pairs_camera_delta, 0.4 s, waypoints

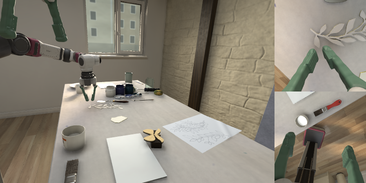R -211 -122 316, -4 96 28, -37 25 -89, 100. L -271 39 845, 1 96 29, 97 -7 22, 12. Camera 346, 4 -96 -28

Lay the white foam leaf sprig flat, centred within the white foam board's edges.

R: position x=+0 y=+0 z=+0 | L: position x=-1 y=+41 z=+13 rotation rx=+0.4 ry=+0.0 rz=-0.1
